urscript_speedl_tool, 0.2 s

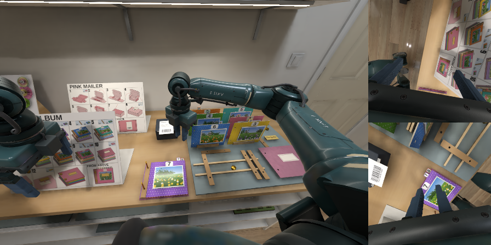R -12 340 361, 1 100 0, 75 -1 -66, 26. L -349 293 183, -18 98 -1, -7 -1 100, 108. Base. Camera 511, 0 61 80, 100 0 0

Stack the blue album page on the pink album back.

speedl(in_tool([0.220, 0.057, -0.057, 0.00, 0.00, 0.99]), a=5) # right
rq_move(195) # right
speedl(in_tool([0.000, 0.000, 0.000, 0.00, 0.00, 0.00]), a=5) # left
rq_move(5) # left
set_base([0.000, 0.000, 0.00])
